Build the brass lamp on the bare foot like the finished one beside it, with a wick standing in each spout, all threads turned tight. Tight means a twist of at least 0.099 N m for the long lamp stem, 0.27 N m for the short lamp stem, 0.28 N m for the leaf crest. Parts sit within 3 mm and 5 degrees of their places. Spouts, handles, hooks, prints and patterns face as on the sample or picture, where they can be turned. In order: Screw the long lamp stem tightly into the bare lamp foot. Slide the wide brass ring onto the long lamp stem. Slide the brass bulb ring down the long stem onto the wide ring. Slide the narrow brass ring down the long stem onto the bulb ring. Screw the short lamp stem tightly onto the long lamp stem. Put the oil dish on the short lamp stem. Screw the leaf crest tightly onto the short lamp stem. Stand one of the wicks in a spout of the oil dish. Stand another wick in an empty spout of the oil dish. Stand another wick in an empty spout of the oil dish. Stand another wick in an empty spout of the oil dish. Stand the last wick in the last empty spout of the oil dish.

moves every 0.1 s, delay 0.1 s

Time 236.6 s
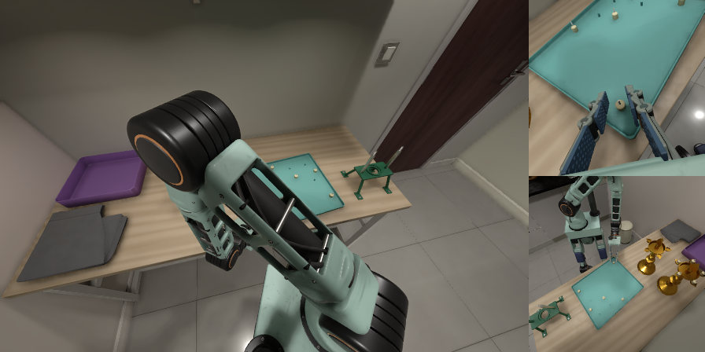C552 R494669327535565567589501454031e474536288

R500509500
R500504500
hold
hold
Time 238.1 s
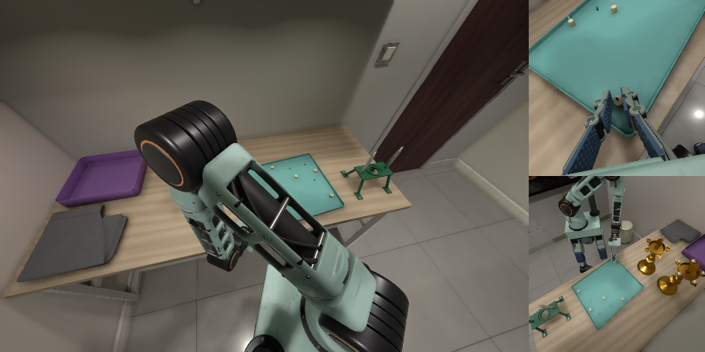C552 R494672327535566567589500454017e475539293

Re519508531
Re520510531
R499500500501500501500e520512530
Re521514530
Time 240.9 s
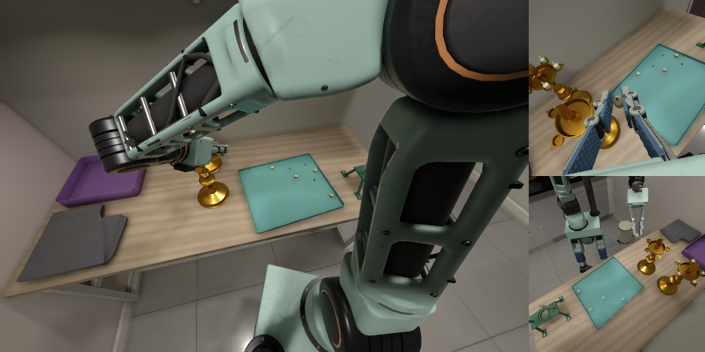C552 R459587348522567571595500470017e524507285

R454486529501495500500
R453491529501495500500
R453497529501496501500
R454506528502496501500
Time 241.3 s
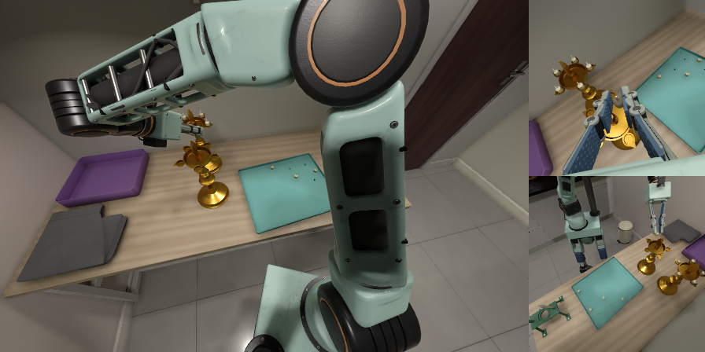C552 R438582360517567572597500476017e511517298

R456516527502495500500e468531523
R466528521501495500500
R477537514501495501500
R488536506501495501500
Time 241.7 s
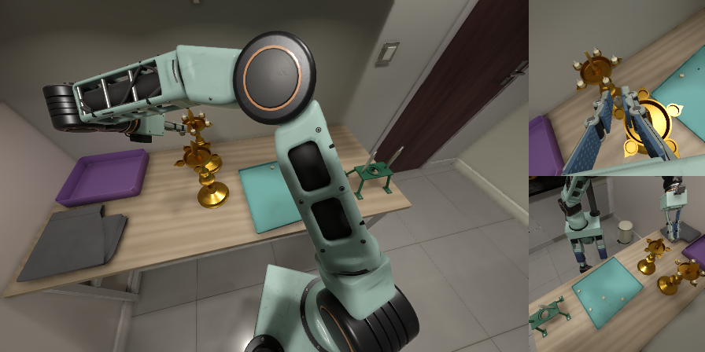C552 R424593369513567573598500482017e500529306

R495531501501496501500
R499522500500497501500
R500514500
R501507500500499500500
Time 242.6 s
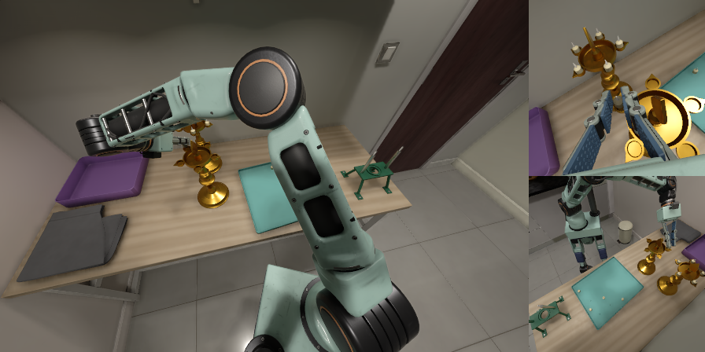C552 R423603370510566574599501486017e499531308

R500505500499500499500
R500506501
R500506501
R501506500
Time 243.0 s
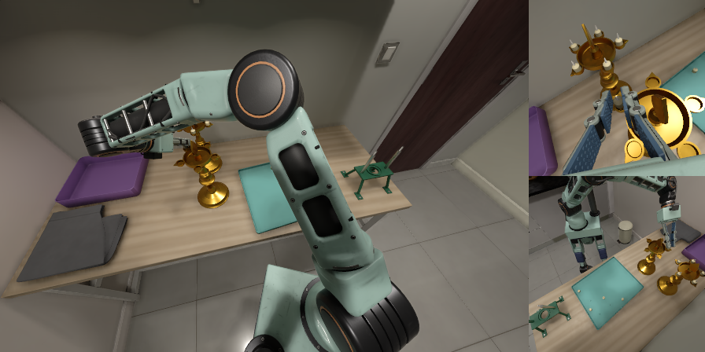C552 R423606370510567574599500486017e498532308

R500506499
R500505500e500504504
hold
hold
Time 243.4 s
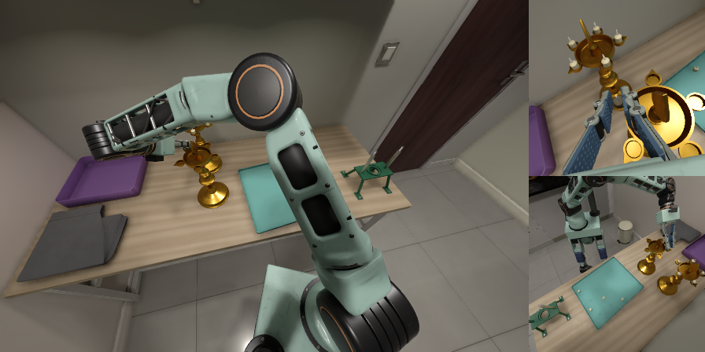C552 R423608370510567574599500486017e498533309

hold
R500500500500500500514
hold
hold
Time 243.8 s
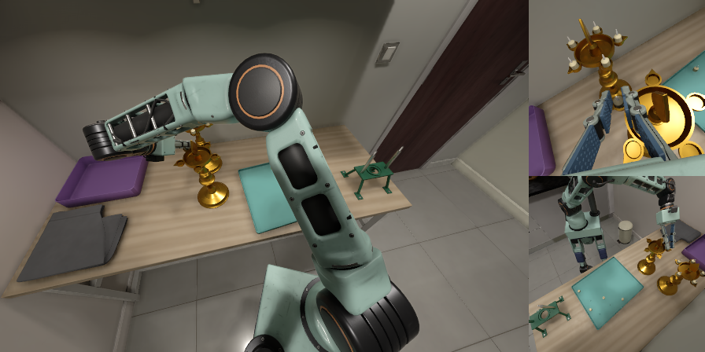C552 R423608370510567574599500486028e498533309

hold
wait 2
R500495500
R500489500
R501480500
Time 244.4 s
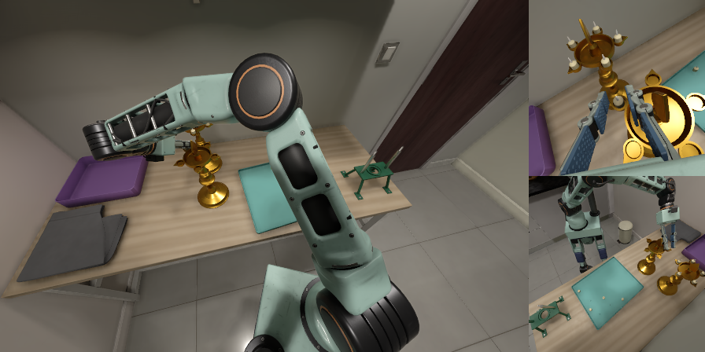C552 R423606370510567574599500487031e499532309

R504473501500501500500
R516471506
R530477511500501500500
R542493516500502500500e533485500
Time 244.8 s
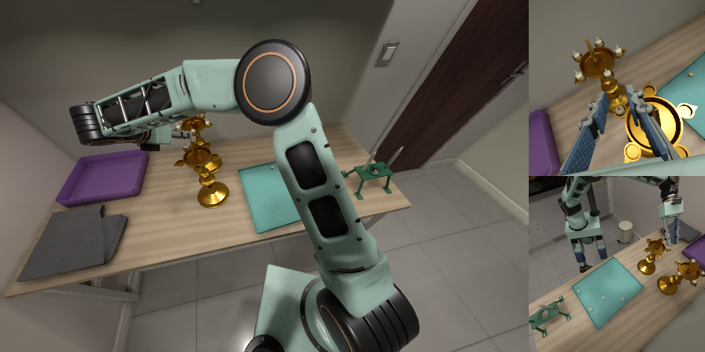C552 R427595372511567574599500486031e506526306

R547507518499502500500
R546517518499502500500
R546521517499503500500
R546525516499503500500
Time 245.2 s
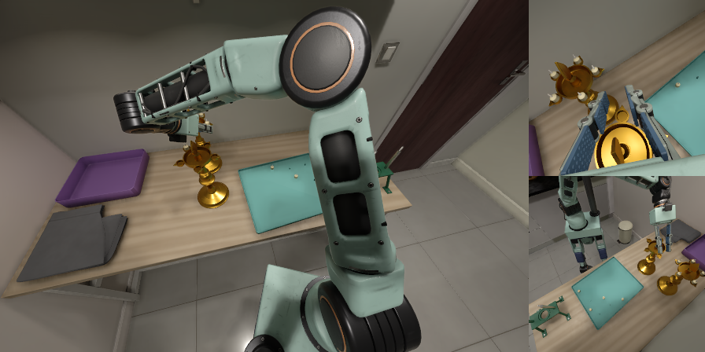C552 R447599380513567573599500483031e519521307

R544527516499502500500e524500505
R543529516499502500500
R541531516499503500500
R540532515
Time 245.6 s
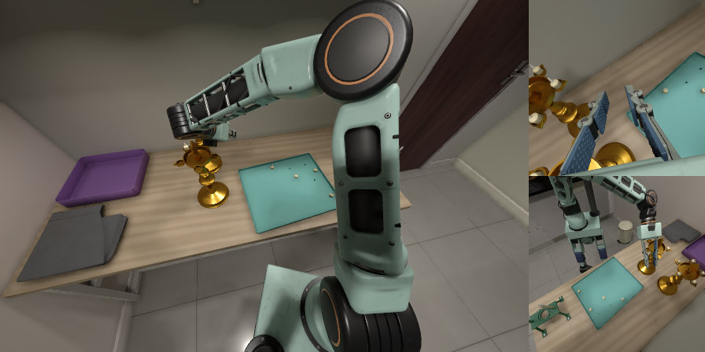C552 R466611387515568572598500479031e528521309

R539534514499502500500
R539536514499503500500e516511513
R536537513499503500500e515514515
R536538513499502500500e515516516
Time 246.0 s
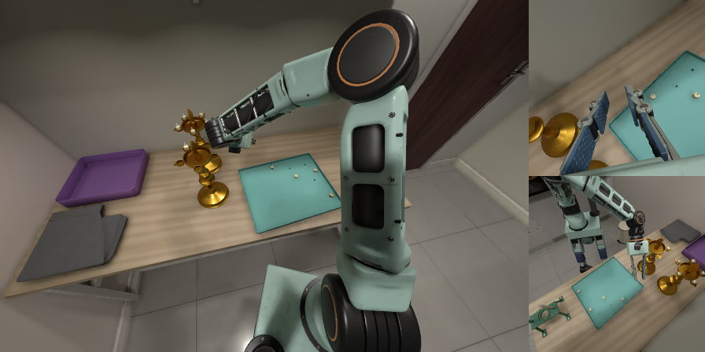C552 R483625393518569570597500476031e534526314

R536539513499502500500
R534540513499502501500
R531541511499502501500
R527540510500502500500
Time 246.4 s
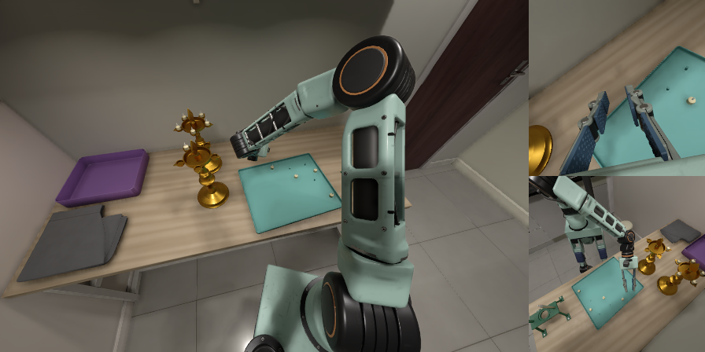C552 R498643399520570569596500473031e540534321

R522538508500502500500e508527518
R514534505499502500500
R508526502499502500500
R502519500500501500500
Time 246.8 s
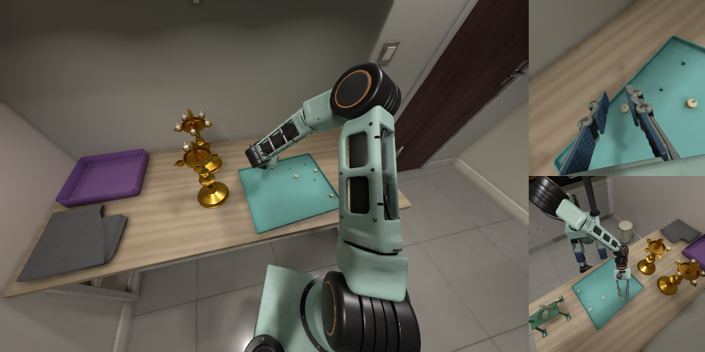C552 R506658402522570568595500469031e542544328

R501511501
R501505500
R500501500
hold
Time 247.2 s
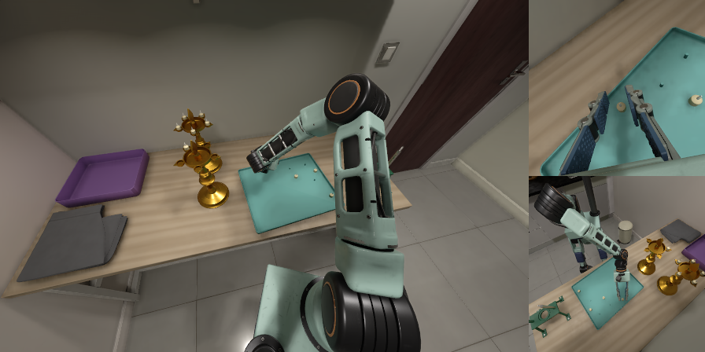C552 R507663402522570568595500469031e541547329

hold
R500505500500501501500
R499511500
R499517500499500500500
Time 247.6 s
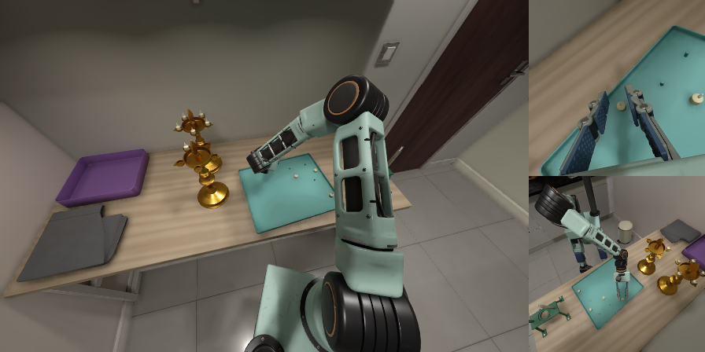C552 R506665403522570567595501468031e541548330

R500519500
R500514500
R500509500
hold
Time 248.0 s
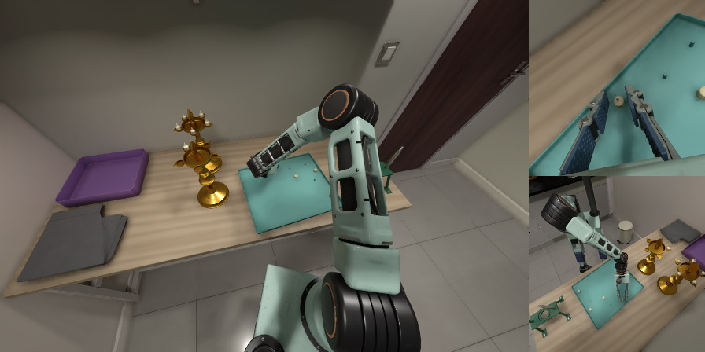C552 R506671403522571567595500468031e540553332

hold
hold
R500500500500500500483
hold
hold
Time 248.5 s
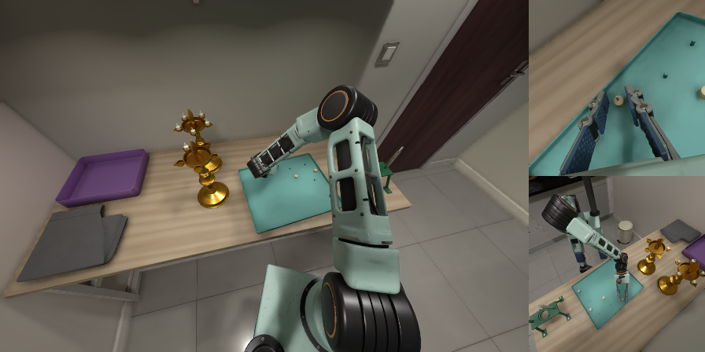C552 R506671403522571567595500468024e540553332

hold
hold
hold
R500496500e504499499
R500490500
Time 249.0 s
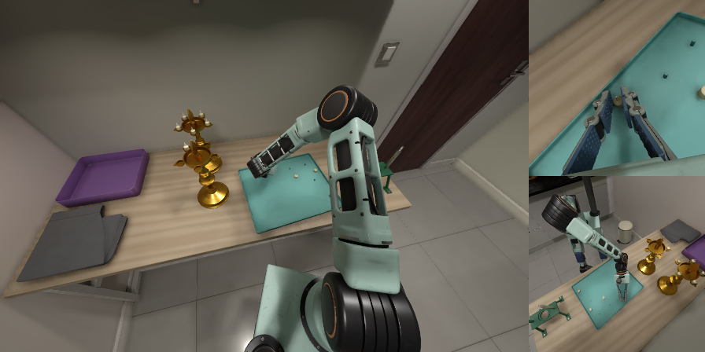C552 R506671403522571567595500468017e541553332

R500480500
R499471499
R494462497
R488455496500501500500e499469482
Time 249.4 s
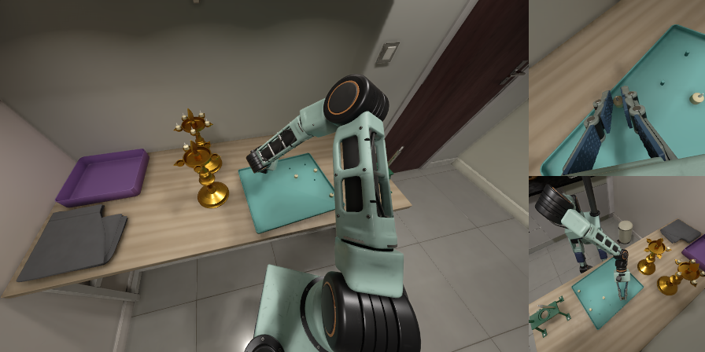C552 R505659402522571567595500469017e541543327

R482454493e496472482
R478453492500501500500e492473482
R474456490500502500500
R472458489
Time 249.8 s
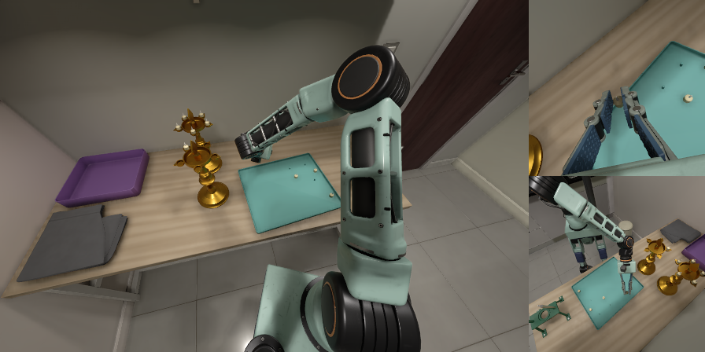C552 R496639398523571567594501467017e538532319

R469459488500501500500
R469459488500502500500
R467461488e486490489
R465462487500502500500e485493492
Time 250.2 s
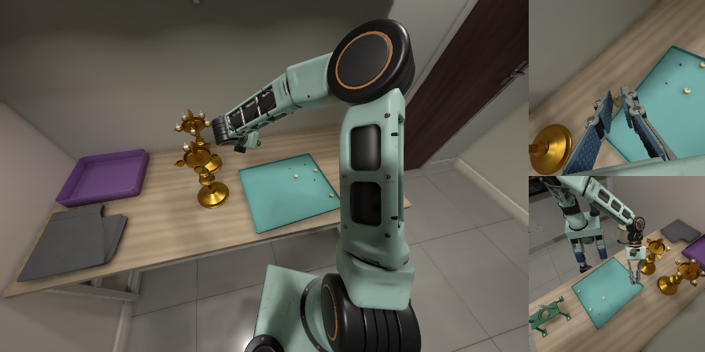C552 R482621393524571566594501465017e532525313

R464464486e482494493
R463466486500501499500e480496493
R461468485500501500500e478499495
R460471485501502500500e476502496
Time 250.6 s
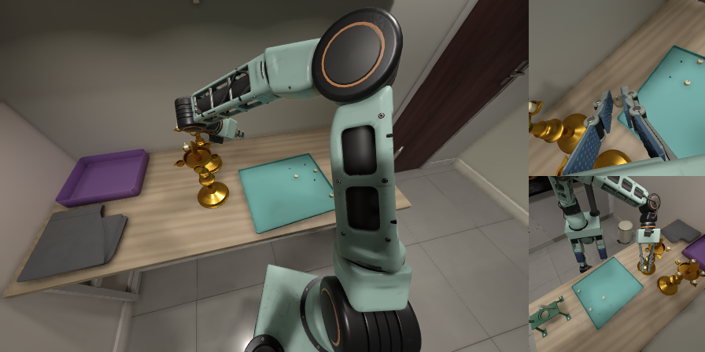C552 R466606386526572565593500463017e524523310

R458474484e472505498
R456479483500501500500
R458487484500501500500
R461495485500502500500
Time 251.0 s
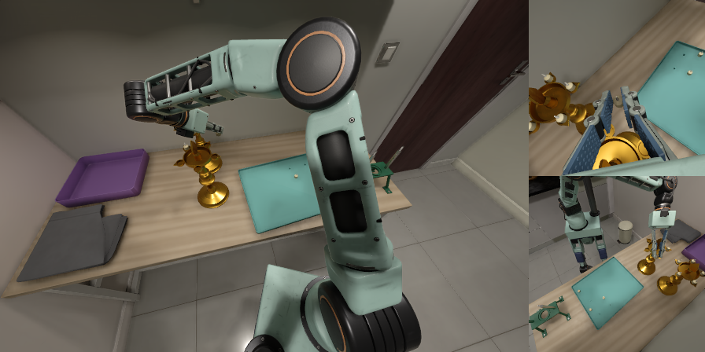C552 R448597378527572565592500461017e511526309

R474509490
R486518495
R496517499
R499511499
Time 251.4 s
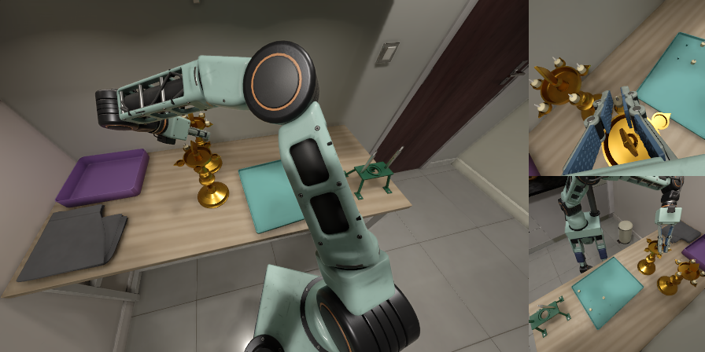C552 R440602375528571564592500460017e503530310

R500505499
R500502500
R500500501500501500500
hold
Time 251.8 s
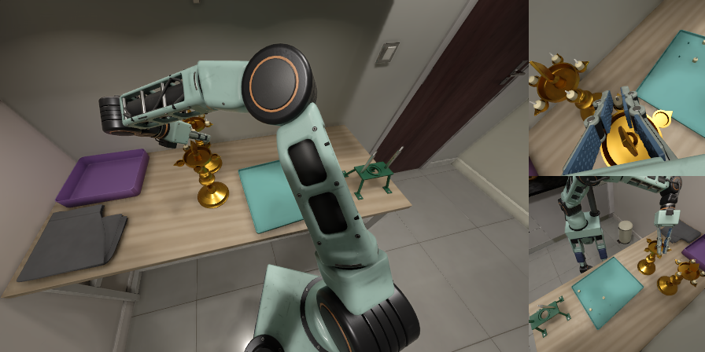C552 R440604375528571564591500459017e503531310

hold
hold
R500502500
R500505500500499500500
R500506500
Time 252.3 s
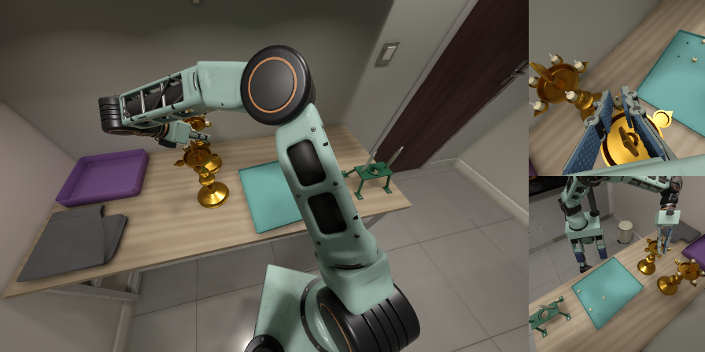C552 R440604375528571564591500459017e503531310

R501506500
R500506500
R500506500
R500504500
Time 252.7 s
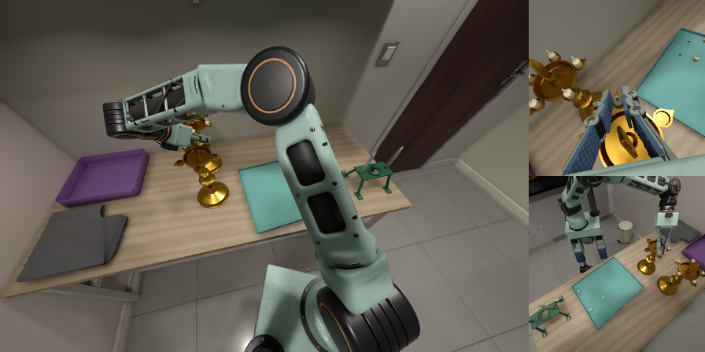C552 R440607375528571564592500460017e502532311

hold
hold
R500501500500500500514
hold
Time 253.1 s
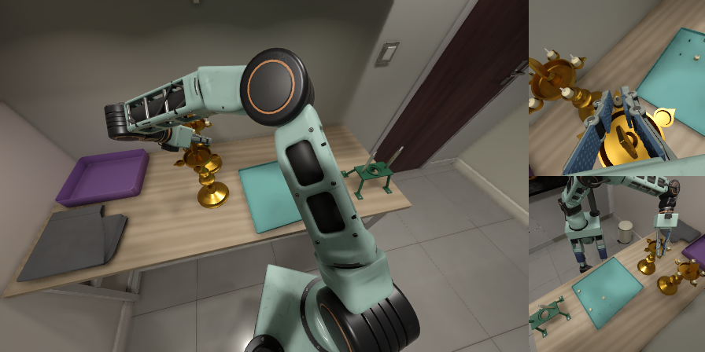C552 R440607375528571564592500460017e502532311

hold
hold
hold
hold
R500495500e502500502
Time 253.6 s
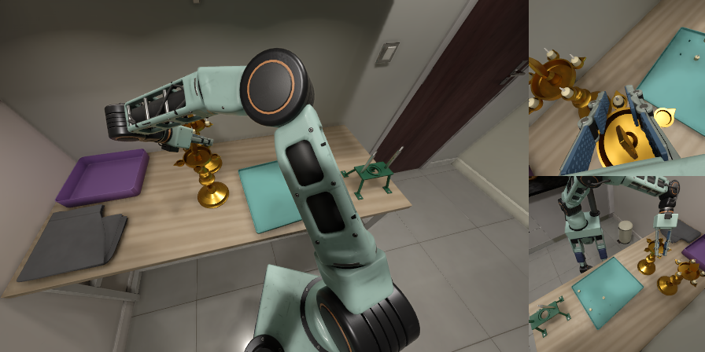C552 R440608375528571564592500460031e502532311

R502489500
R508484501
R517483502
R533491504501501500500
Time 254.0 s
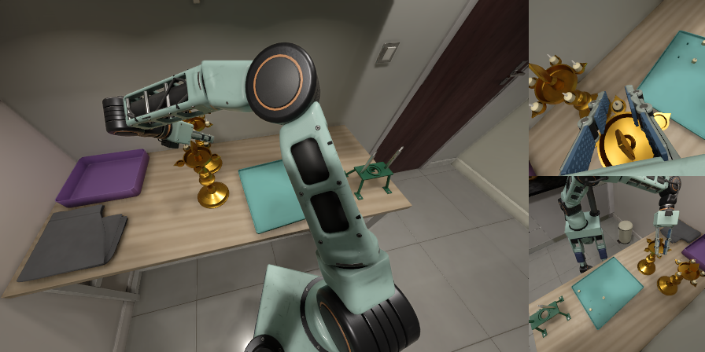C552 R444602376528571564592500460031e507529310

R547503505
R551512505501501499500e535485495
R552517506e533488496
R552521506501501499500e530490495
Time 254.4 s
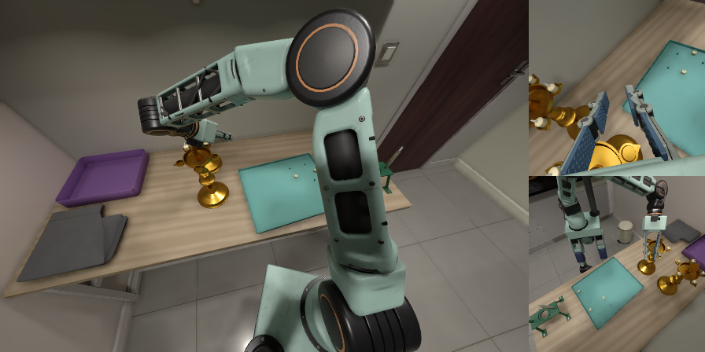C552 R465606378529570566591501459031e521521307

R552523506501501499500e526491495
R549525505501501499500e523494497
R548528505
R547530505501501499500
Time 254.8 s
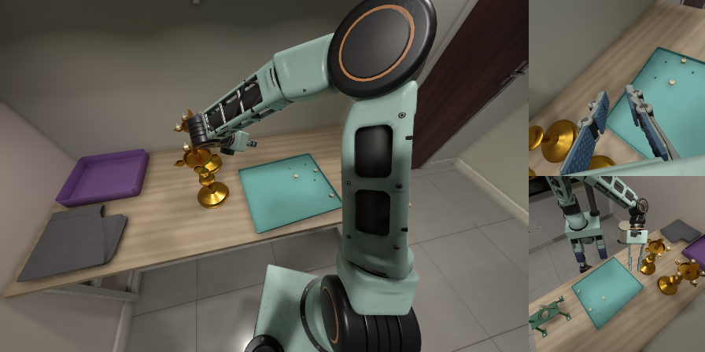C552 R486617381530568567591501458031e531519306

R547532505
R544533505501501499500
R544534505e517511512
R542535505501501500500e518514515
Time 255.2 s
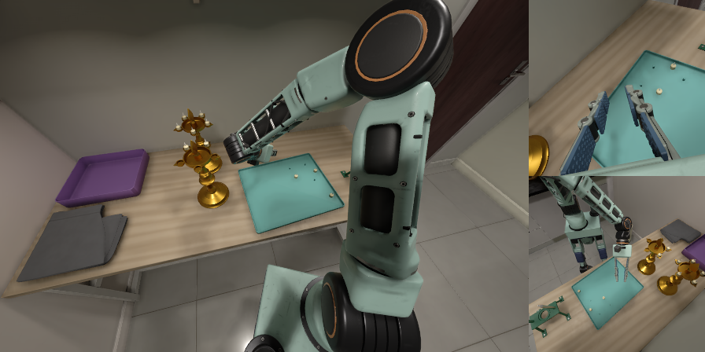C552 R506631384532566568590500457031e538521309

R541536504501501500500e517517516
R542538504501501499500
R541537504501501499500
R538536504
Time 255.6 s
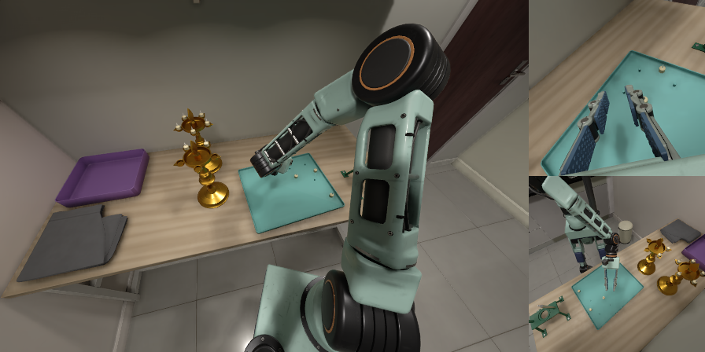C552 R525647386534565568590500455031e545529316

R533533504501501500500
R524529502502501499500
R517525501
R509517501
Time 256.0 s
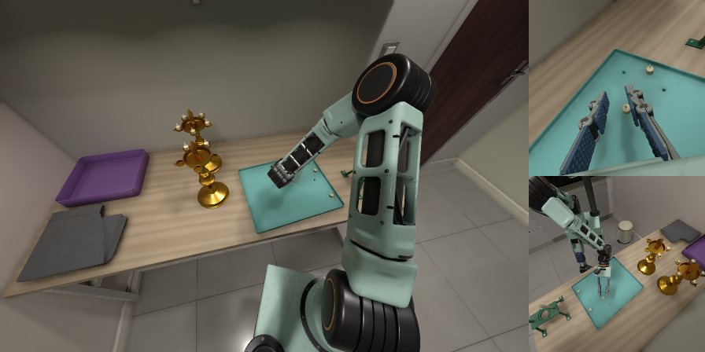C552 R536660387535563569589500455031e550539323

R504511501e505511506
hold
hold
hold
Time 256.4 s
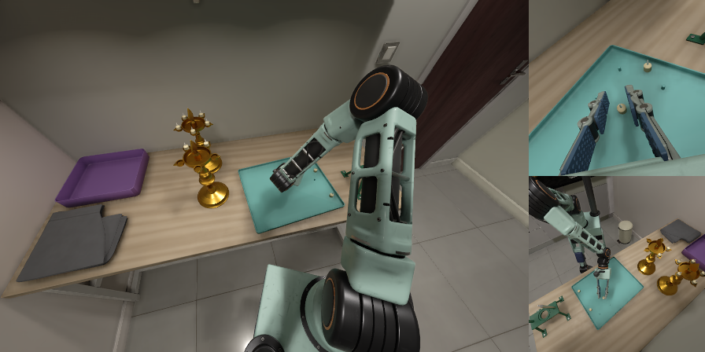C552 R537663387535563569589500454031e552542325

hold
R500506500
R500512500
R500517500
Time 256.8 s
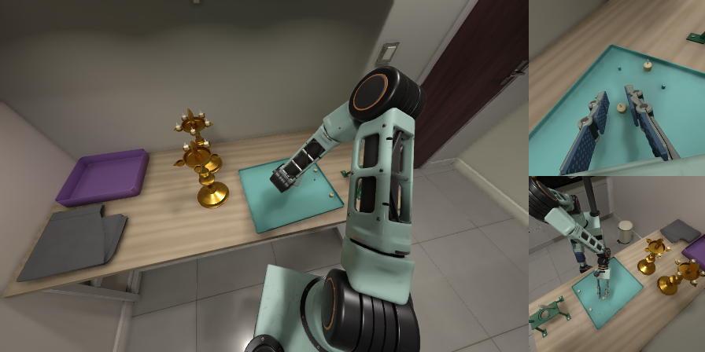C552 R537665388535563569589500454031e551544326

R499519500
R500515500501501500500
R500509500
R499504500
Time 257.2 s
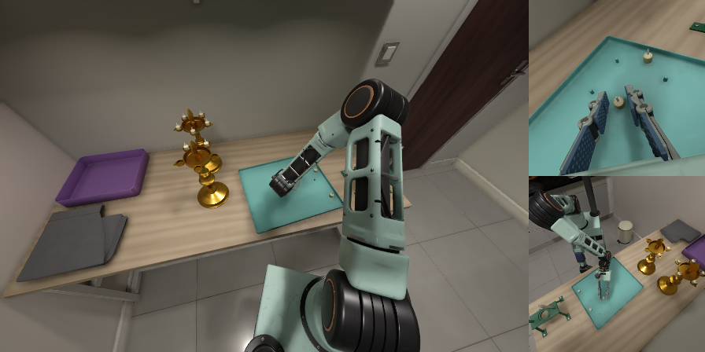C552 R537671387536562569589500454031e551550329

R500501500
hold
R500500499500500500484
R500500500
hold
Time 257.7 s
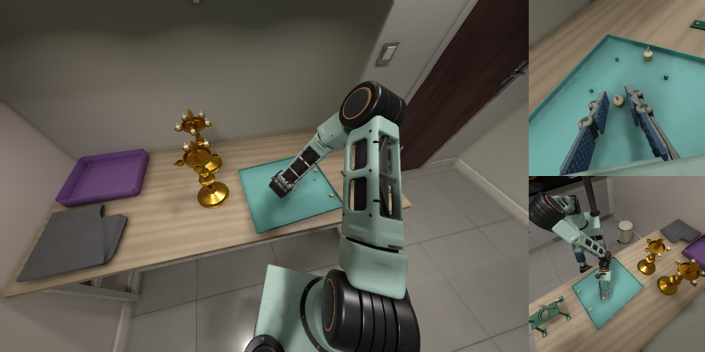C552 R536672387536562570589500454025e550550330

hold
hold
hold
R500496500
R500490500
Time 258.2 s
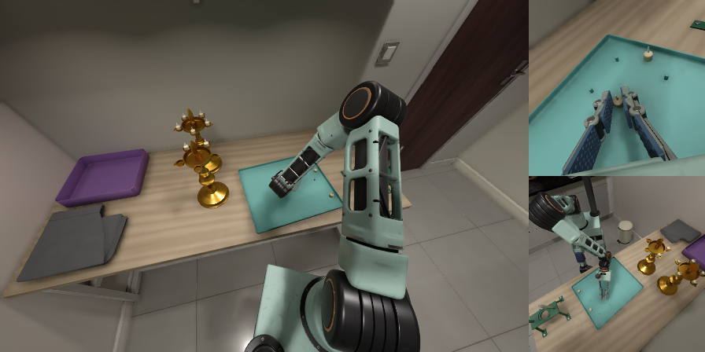C552 R537671387536562570589500454017e550549329

R500480499
R498471498499499500500e503473485
R492463493499498500500e500466479
R484458487500497500500e495463475
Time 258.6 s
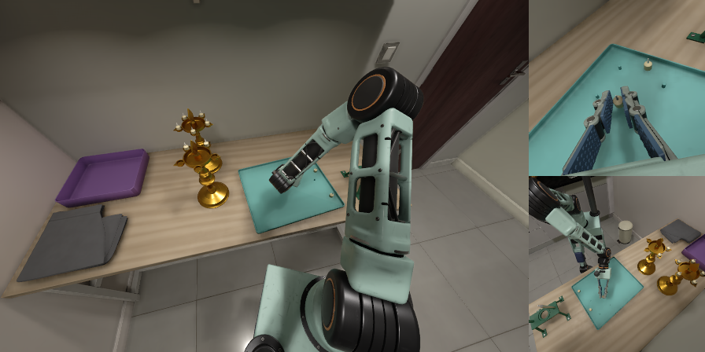C552 R535659386535563570589500455017e551539323

R477459480500495500500
R472462476500493500500
R468466473500492500500
R466469472500493500500
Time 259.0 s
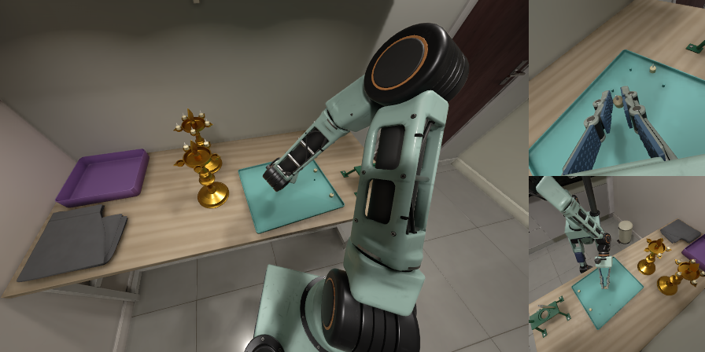C552 R523643376528563573593501464017e546523310

R466471471500493500500
R465472470500492500500
R464473472500493499500
R462473474500493499500e485480468
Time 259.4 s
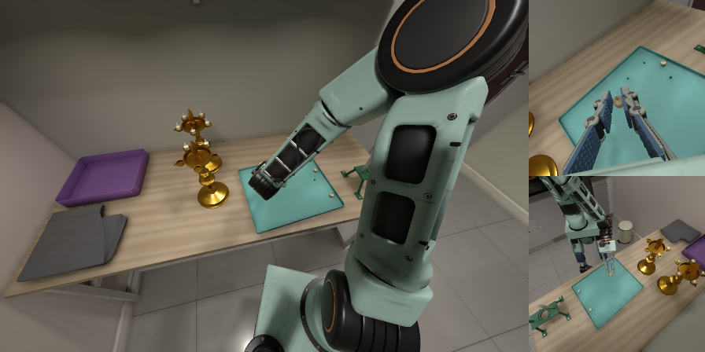C552 R508630363520563576597500475017e538512296

R460473477500493500500e488483468
R458472479500492500500e488484467
R456472483500492500500
R455473486500492500500
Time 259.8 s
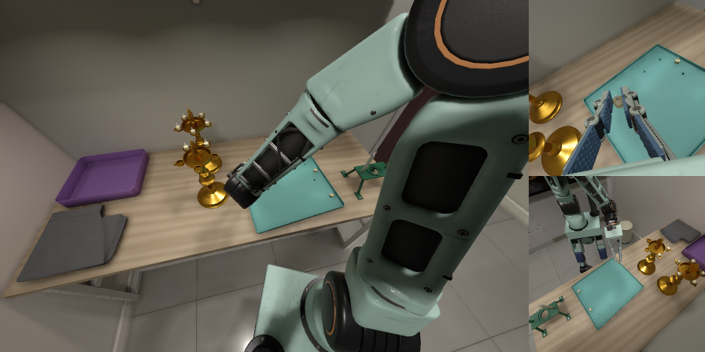C552 R490618354511562577599500486017e533505282

R454473489500492501500
R454473492499493501500
R453472495500493500500
R453474498500492500500
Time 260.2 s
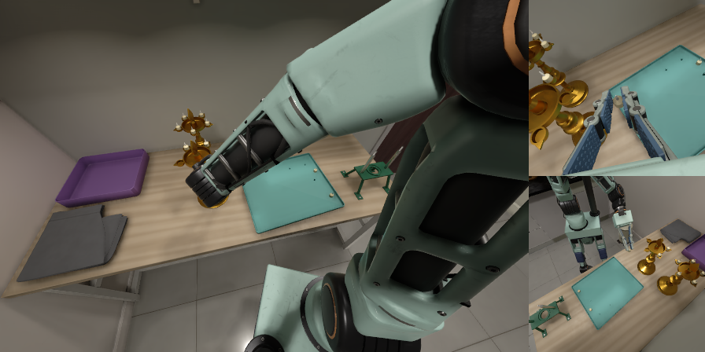C552 R471606349503563578600500496017e530503275

R451474501500492500500e496503510
R452475503500492501500e495506517
R450477504500492501500
R451479504501492500500
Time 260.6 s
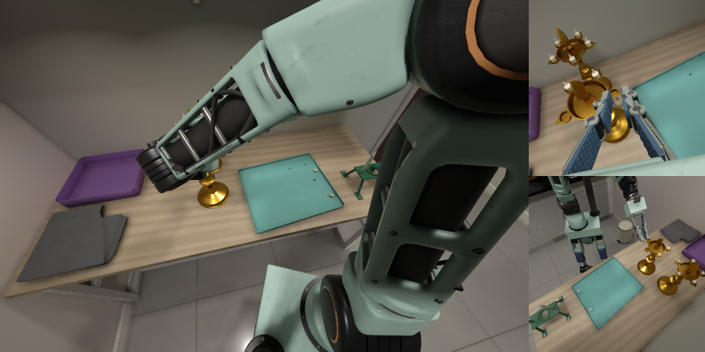C552 R449596350493564577600501508017e527505282

R448483504501492500500
R449491505501492501500
R456506504501492501500
R465519502501492501500e482519526
